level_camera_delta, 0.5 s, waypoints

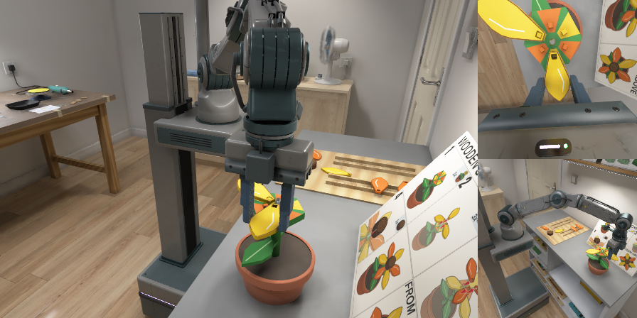R 41 270 386, 0 100 -3, 92 -1 -40, 44. Base. Camera 460, 0 41 91, 100 0 0

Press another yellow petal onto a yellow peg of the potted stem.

R500511500500500500490 B500500500
